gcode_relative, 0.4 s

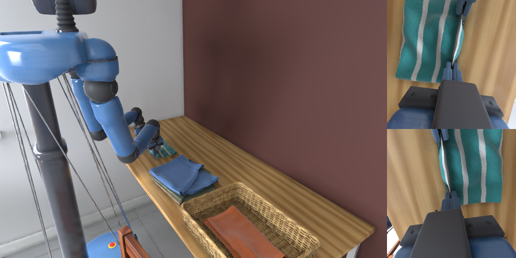R 422 180 27, 13 29 -95, 99 1 14, 4. L 423 317 23, 11 -41 -91, -99 -1 -12, 5. Base. Camera -108 -1175 805, 47 79 -39, 86 -51 0

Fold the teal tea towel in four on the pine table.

T1 G91 G1 X-2.5 Y2.4 Z7.9 A-0.1 B-0.8 C1.2 S36.3
T2 G91 G1 X0.0 Y0.0 Z0.0 A0.0 B0.0 C0.0 S6.7
